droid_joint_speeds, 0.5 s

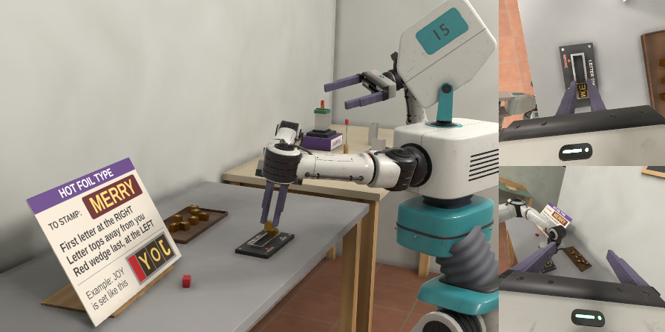R joints 78 18 -30 123 -109 76 11, 396 73 399, 39 90 -22, 91 -33 26, 128. L joints 106 69 -98 120 -91 108 163, 369 377 67, -3 29 -96, 92 39 9, 25. Torso joints 275. Base. Camera -892 1556 644, 73 -64 -23, -66 -75 1

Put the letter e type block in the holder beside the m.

[0.00, 0.00, 0.00, 0.00, 0.00, 0.00, 0.00, 0.00, -0.07, 0.01, -0.02, -0.02, -0.02, -0.06, -0.05, 0.88, 0.000, 0.000, 0.000, 0.000]
